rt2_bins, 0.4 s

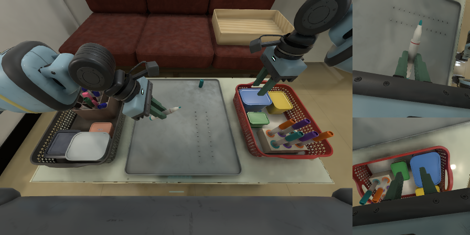R 604 -290 166, -2 -2 -100, 100 1 -2, 36. L 516 46 141, 1 -56 -83, -100 -1 -1, 15. Base. Head 0 60. Camera 310 0 468, 50 0 -87, 0 -100 0

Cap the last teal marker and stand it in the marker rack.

0 184 182 97 128 128 128 172 108 170 152 89 128 129 255 128 128 128 128 128
